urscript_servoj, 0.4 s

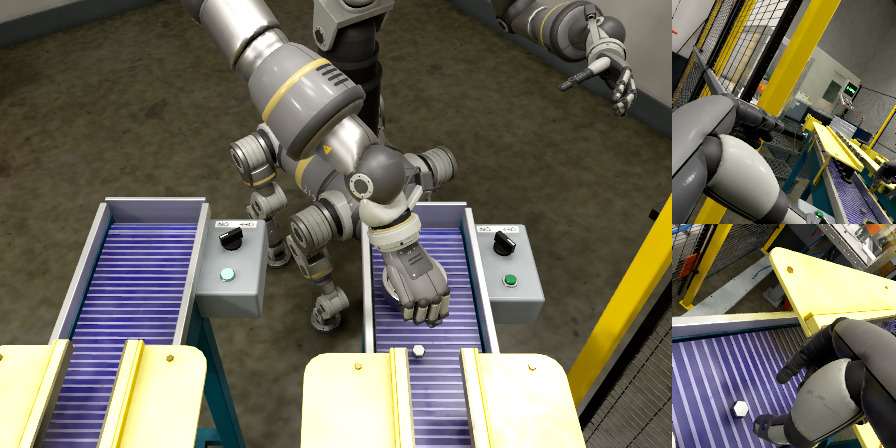R joints -54 132 41 76 95 -28 29, 732 -366 96, 0 0 -100, 100 2 0, 18, tips 13 18 105, 13 60 106, 5 36 63, -8 34 56, -18 32 50. L joints 23 30 -7 115 88 -36 23, 583 106 163, 11 -98 -19, -96 -6 -28, 81, tips 13 10 103, 18 -89 104, 3 -89 105, -11 -90 102, -24 -88 86. Torso joints 215. Camera 1050 -711 770, -56 37 -74, 55 83 0
servoj([-0.9360, 2.2969, 0.7201, 1.3253, 1.6556, -0.4867, 0.4998]) # right
rq_move(198) # right
set_thumb([0.013, 0.018, 0.105]) # right
set_index([0.013, 0.060, 0.106]) # right
set_middle([0.005, 0.036, 0.063]) # right
set_ring([-0.008, 0.034, 0.056]) # right
set_little([-0.018, 0.032, 0.050]) # right
servoj([0.3945, 0.5229, -0.1290, 2.0026, 1.5289, -0.6268, 0.4005]) # left
rq_move(0) # left
set_thumb([0.013, 0.010, 0.103]) # left
set_index([0.018, -0.089, 0.104]) # left
set_middle([0.003, -0.089, 0.105]) # left
set_ring([-0.011, -0.090, 0.102]) # left
set_little([-0.024, -0.088, 0.086]) # left
set_torso([0.215])

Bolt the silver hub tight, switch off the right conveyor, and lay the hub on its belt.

servoj([-0.9910, 2.3203, 0.7208, 1.2840, 1.6567, -0.4534, 0.4975]) # right
rq_move(197) # right
set_middle([0.005, 0.037, 0.062]) # right
set_ring([-0.009, 0.033, 0.056]) # right
